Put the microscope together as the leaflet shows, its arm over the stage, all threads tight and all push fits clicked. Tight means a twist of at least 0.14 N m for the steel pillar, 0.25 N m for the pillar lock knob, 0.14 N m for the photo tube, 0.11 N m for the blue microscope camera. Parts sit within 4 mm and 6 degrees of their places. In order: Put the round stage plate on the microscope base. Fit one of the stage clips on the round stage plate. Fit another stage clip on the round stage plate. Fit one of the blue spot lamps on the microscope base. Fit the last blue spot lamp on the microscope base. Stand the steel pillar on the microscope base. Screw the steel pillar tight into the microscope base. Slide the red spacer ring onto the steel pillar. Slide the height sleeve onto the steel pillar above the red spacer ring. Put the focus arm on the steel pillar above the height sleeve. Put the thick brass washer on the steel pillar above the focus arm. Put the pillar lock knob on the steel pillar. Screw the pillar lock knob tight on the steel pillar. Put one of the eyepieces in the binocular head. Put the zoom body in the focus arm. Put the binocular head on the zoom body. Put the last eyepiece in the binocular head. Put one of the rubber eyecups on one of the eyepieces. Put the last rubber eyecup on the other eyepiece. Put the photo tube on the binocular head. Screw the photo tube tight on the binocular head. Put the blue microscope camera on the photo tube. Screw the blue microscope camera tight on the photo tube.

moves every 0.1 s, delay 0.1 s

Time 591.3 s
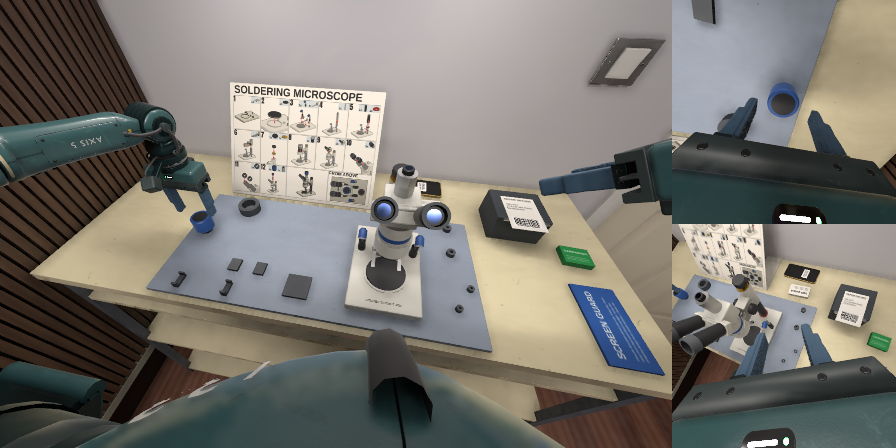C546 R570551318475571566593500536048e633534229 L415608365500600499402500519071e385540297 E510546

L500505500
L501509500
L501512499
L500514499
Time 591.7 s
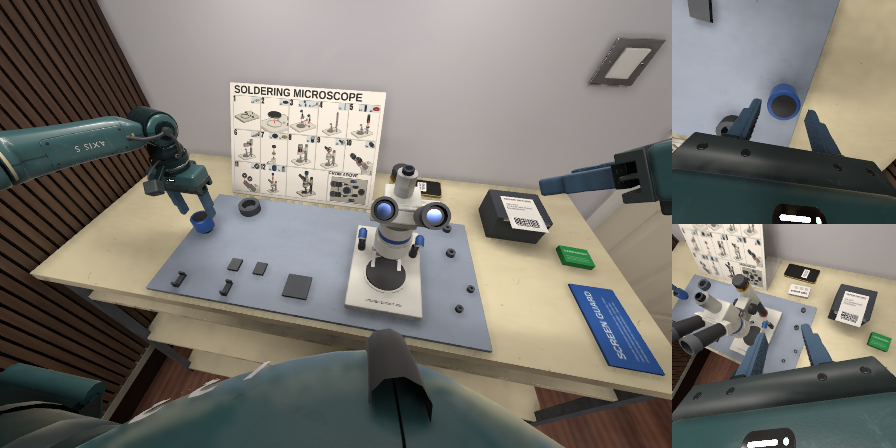C546 R570551318475571566593500536048e633534229 L415611365500600500402500519061e385541297 E510546

L500514500500499499500
L500514499
L501513499
L501510499
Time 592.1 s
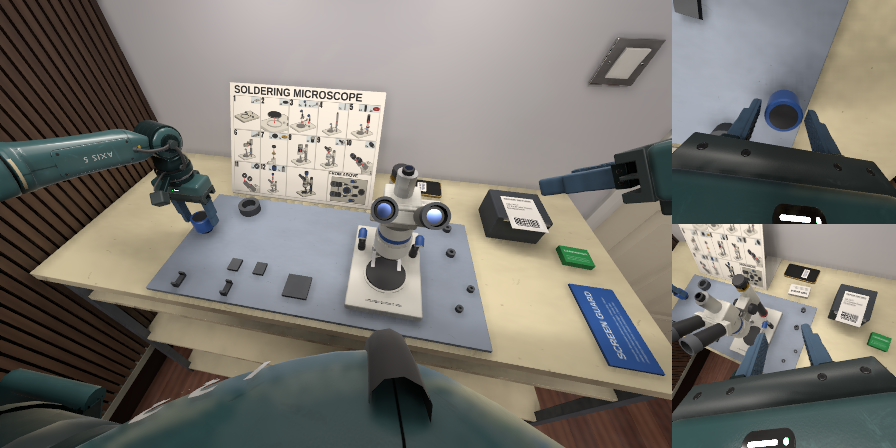C546 R570551318475571566593500536048e633534229 L415617364501600499402501518061e385543298 E510546

L500507500
hold
L500501500
Le500496500
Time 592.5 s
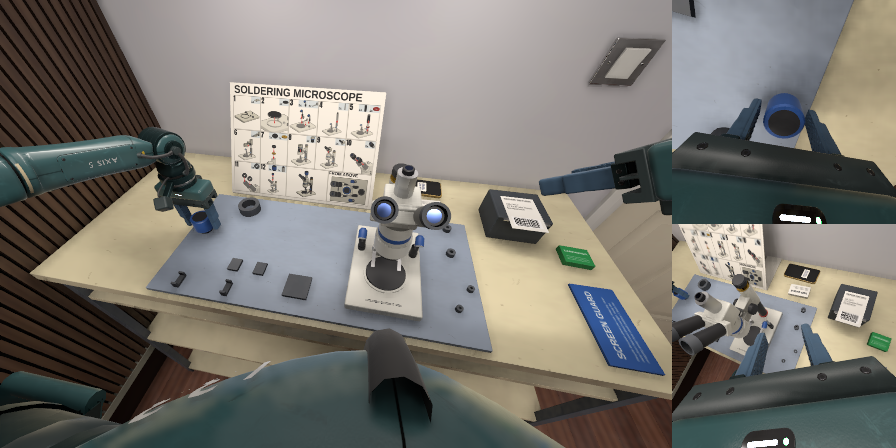C546 R570551318475571566593500536048e633534229 L415620364501600499402501518061e386544298 E510546

hold
hold
hold
L500500500500500500460
L500500500500500500460
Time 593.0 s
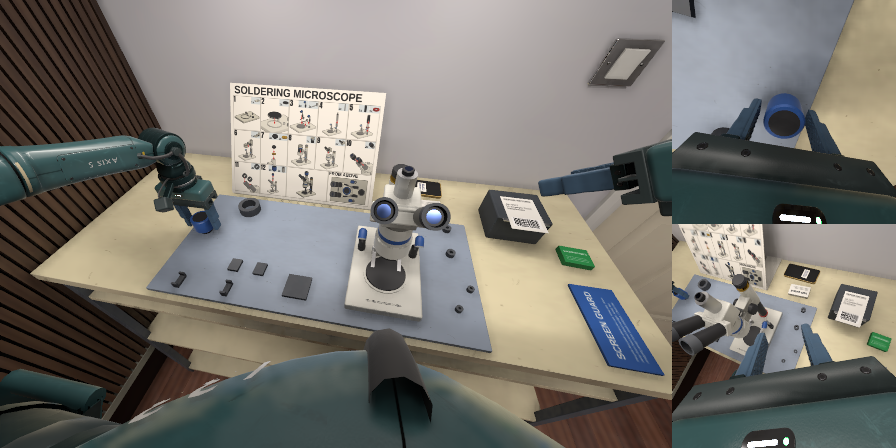C546 R570552318475571566593500536048e633534229 L415620364501600499402501518061e386543298 E510546

L500500500500500500460
L500500500500500500460
L500500500500500500490
L500500500500500500490
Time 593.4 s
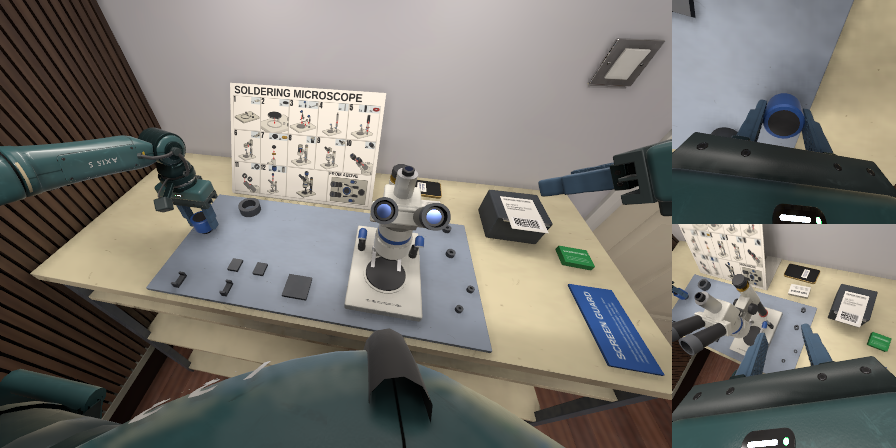C546 R570552318475571566593500536048e633534229 L415620364501600500402501518047e386543298 E510546

L500500500500500500490
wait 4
L500496500
L500490499
L500483500
L500478501
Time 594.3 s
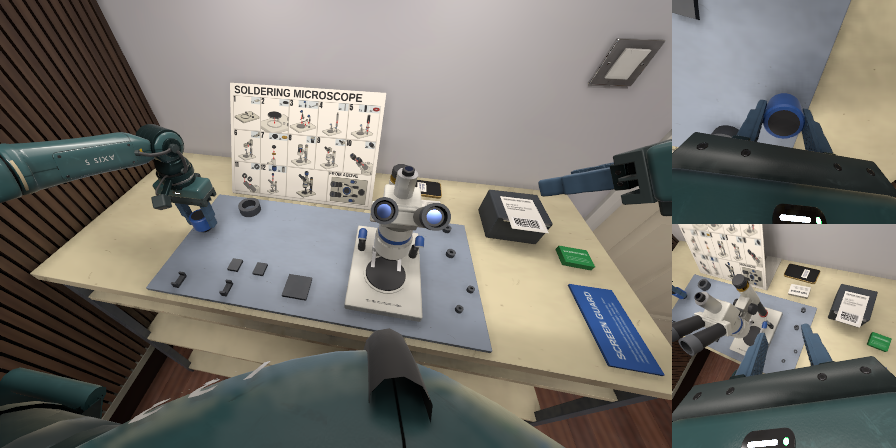C546 R570552318475571566593500536048e633534229 L415617364501600499402501518047e385543298 E510546

L502473501
L504469500
L507468497500498500500
L512468495500497500500
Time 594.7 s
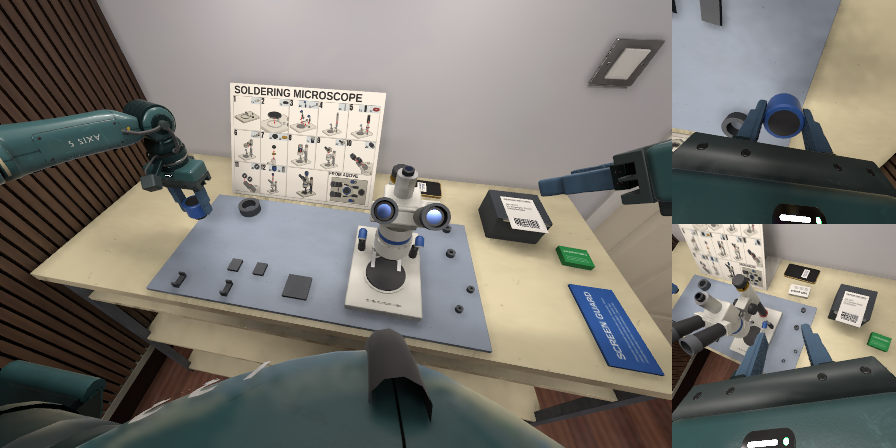C546 R570552318475571566593500536048e633534229 L416605364501600500402501517047e384540297 E510546

L518469494500495500500
L523471493500494500500
L527473491499494500500
L528473490499493500500
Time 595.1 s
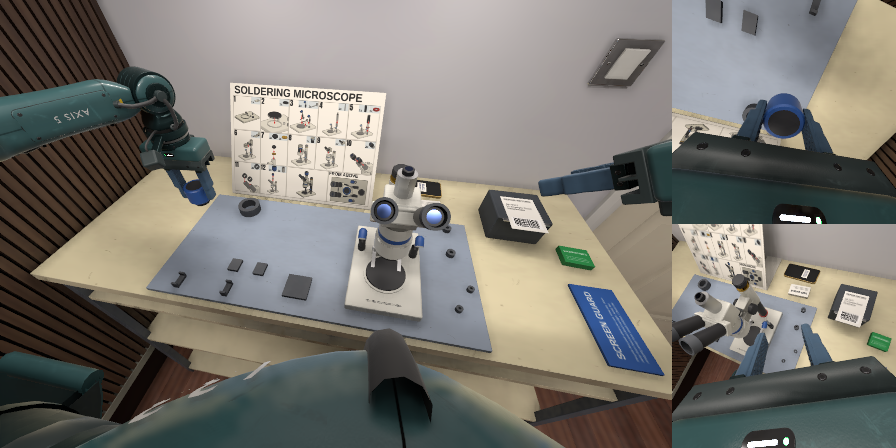C546 R570552318475571566593500536048e633534229 L425592361501600500400501510047e385536297 E510546

L528473489500492500500e506487505
L527474489500492500500
L528475490500493500500
L528475491500493500500
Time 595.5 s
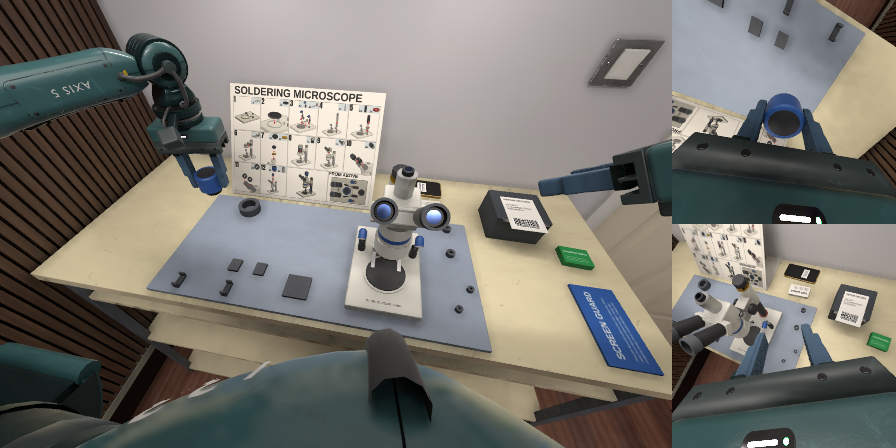C546 R570552318475571566593500536048e633534229 L436581356501600500400501498047e387531299 E510546

L527474491499492500500
L526474492499492500500
L528476492500493500500
L530478491500493500500
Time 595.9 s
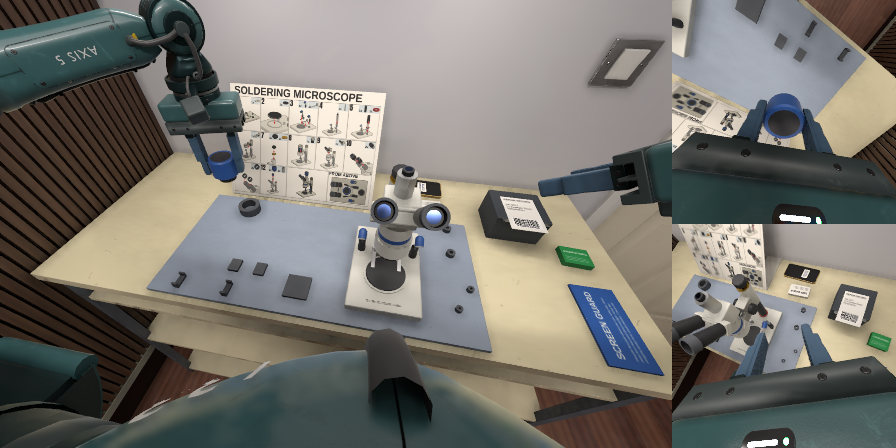C546 R570552318475571566593500536048e633534229 L448570353500600500401500487047e392526303 E510546

L531478491500492500500
L532478490500491500500e518484509
L533480489500490500500e519483508
L533481488500488500500
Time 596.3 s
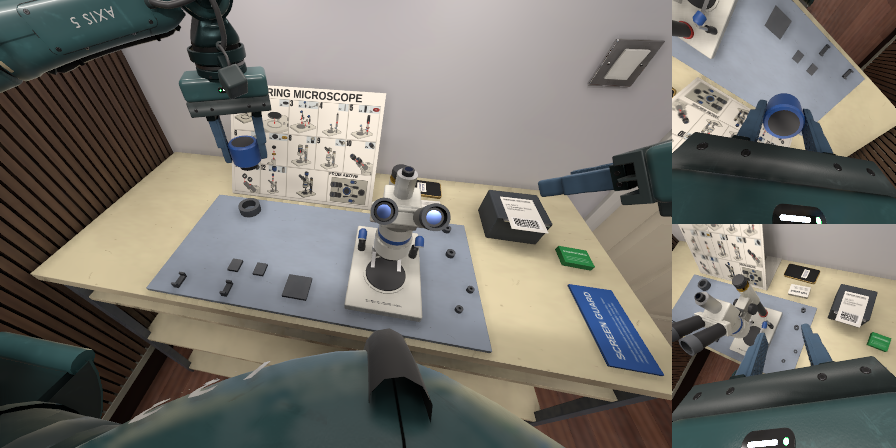C546 R570552318475571566593500536048e633534229 L462561348500600500403500474047e399521307 E510546

L534483489500487499500
L534485490500486499500
L534486489500485500500
L535486488500485500500
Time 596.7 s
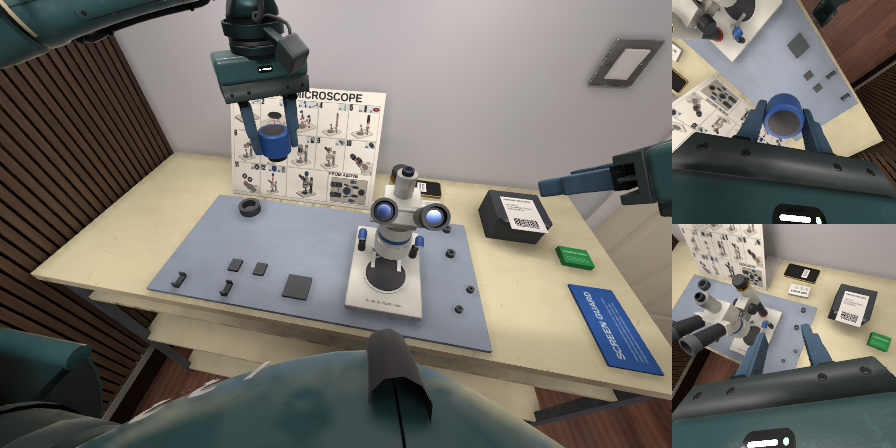C546 R570552318475571566593500536048e633534229 L477554344501600500411501455047e409515311 E510546

L536486488500485500500
L536486488500485500500
L535488489500485500500
L535488491500485499500
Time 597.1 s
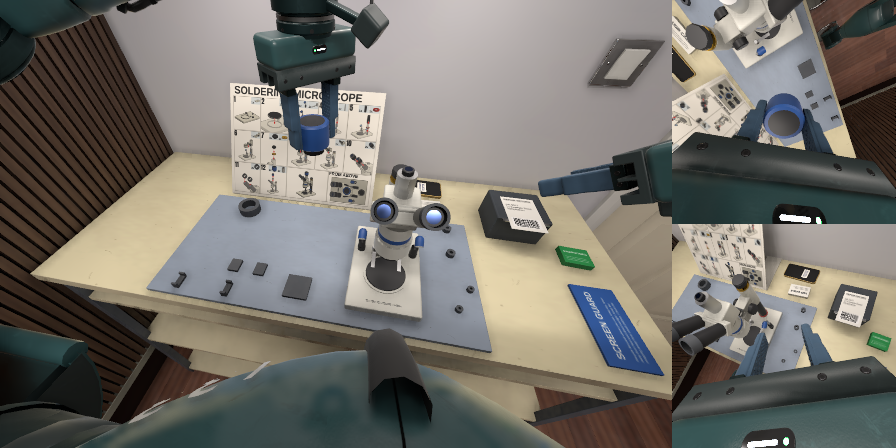C546 R570552318475571566593500536048e633534229 L492548339500600500423500436047e422509314 E510546

L535490491500486499500
L535492490500487500500
L536496490500489500500
L537499492500490500500
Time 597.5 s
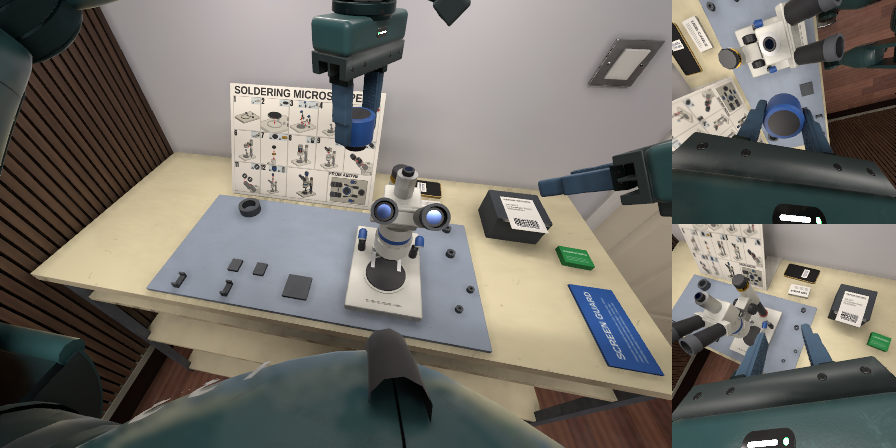C546 R570552318475571566593500536048e633534229 L508544334500600500438500421047e435504314 E510546

L535501493500492499500e532494496
L531503494500494499500
L524505495501495500500
L517508496501497500500
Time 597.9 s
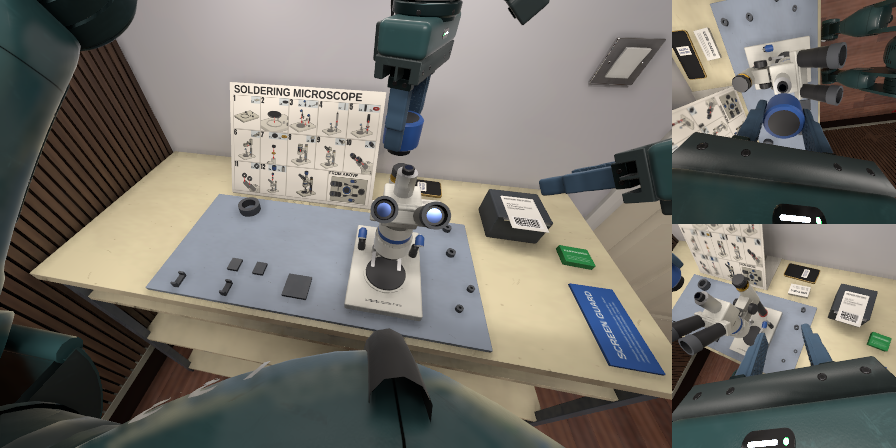C546 R570551318475571566593500536048e633534229 L522544331501600500447500415047e449501313 E510546

L508510498
L502511500
hold
L500502500
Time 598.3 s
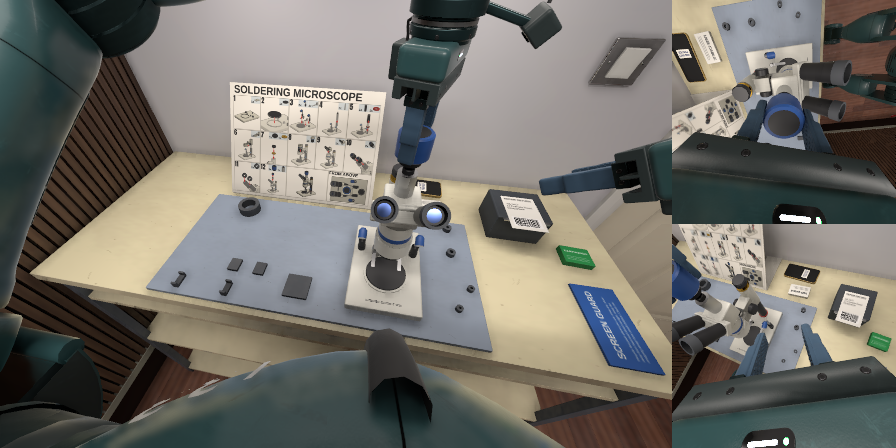C546 R570551318475571566593500536048e633534229 L525549331501600501449501414047e453503313 E510546

L500500499500499500500
hold
hold
hold
hold
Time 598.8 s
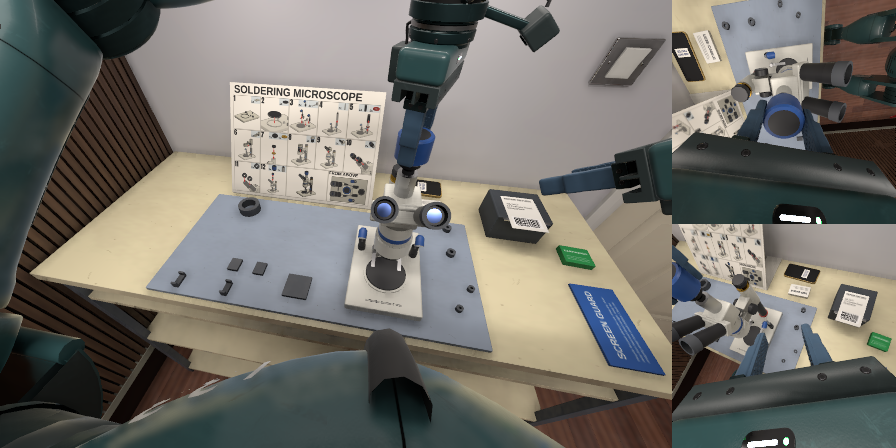C546 R570551318475571566593500536048e633534229 L525549331501600501450501414047e452503313 E510546

L500500500
L500501500
hold
L500501500
L500501500
L500501500
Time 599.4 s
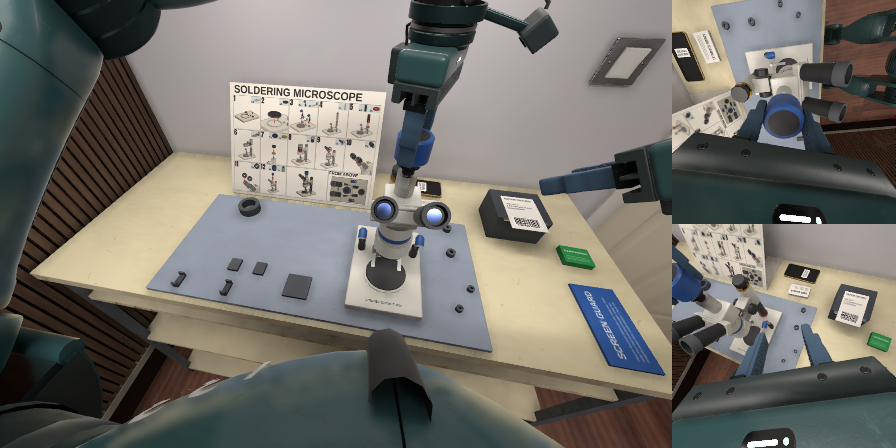C546 R570551318475571566593500536048e633534229 L525549331501600501450501414047e452503314 E510546

L500501500
L500501500
L500501500
L500501500
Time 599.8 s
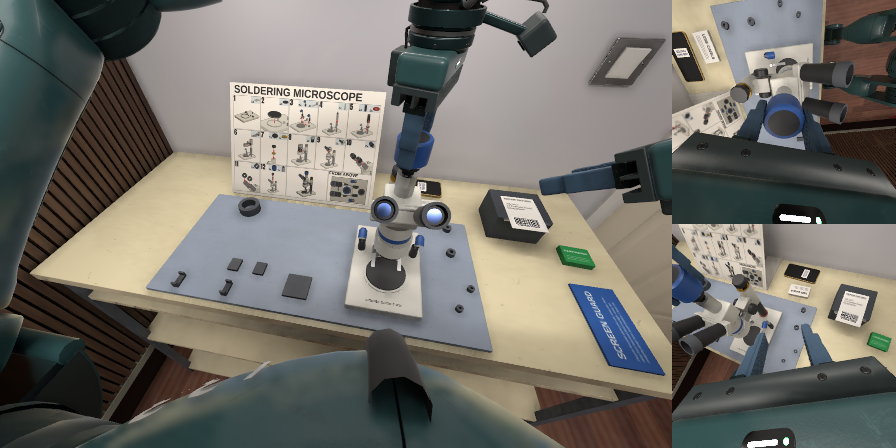C546 R570551318475571566593500536048e633534229 L525550331501600501450501414047e452503314 E510546

L500501500
L500501500
L500501500
L500501500
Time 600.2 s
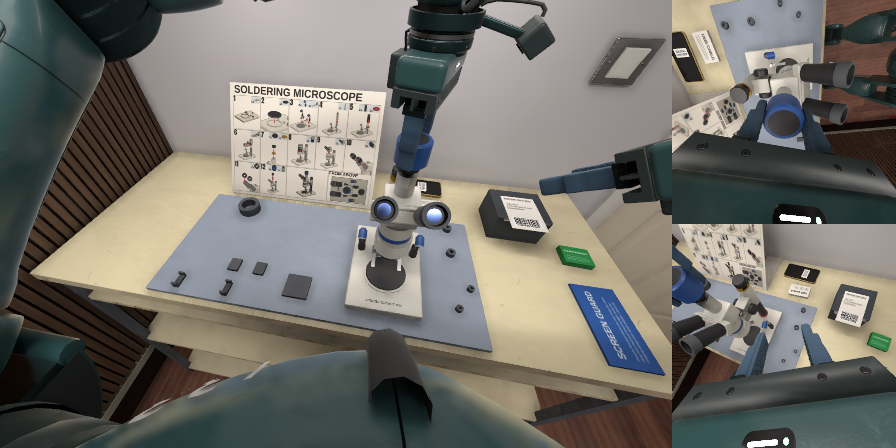C546 R570551318475571566593500536048e633534229 L525551331501600501450501414047e452504314 E510546

L500501500
L500501500
L500501500
L500501500
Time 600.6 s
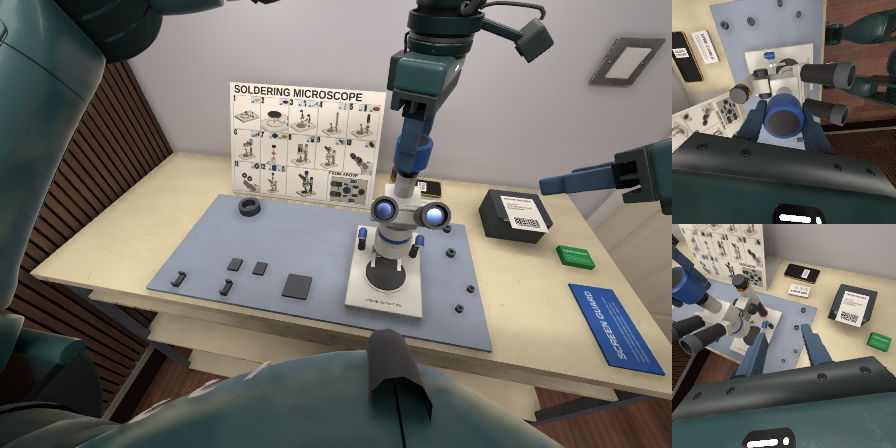C546 R570551318475571566593500536048e633534229 L525551331501600501450501414047e452504314 E510546

L500501500
L500501500
L500501500
L500501500
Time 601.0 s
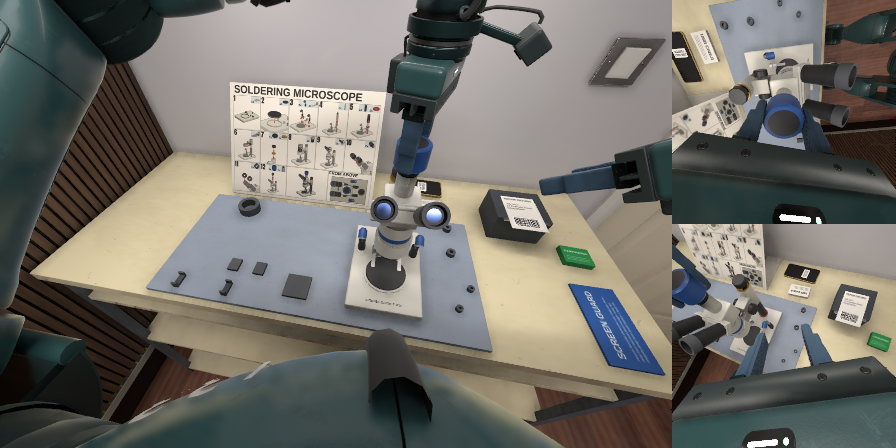C546 R570551318475571566593500536048e633534229 L525552331501600501450501414047e452504314 E510546

hold
L500500500
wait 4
L500500500500501500500
L500500500500508500500
L500500500500519500500
L500500500500533500500
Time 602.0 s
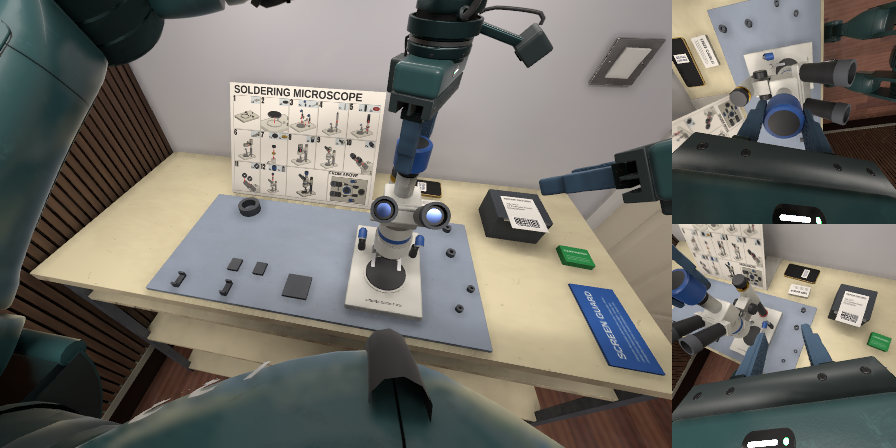C546 R570551318475571566593500536048e633534229 L525552331501600501442501418047e452504314 E510546

L500500500500544500500
L500500500500550500500
L501501500500551500500
L500501500500551500500
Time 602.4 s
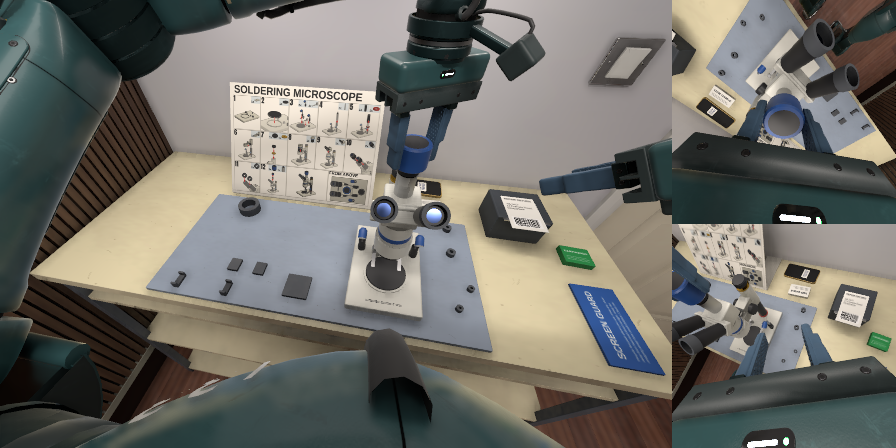C546 R570551318475571566593500536048e633534229 L525552331501600500404501471047e452508316 E510546

L500501500500551500500
L500501500500552500500
L500501500500551500500
L500501500500551500500
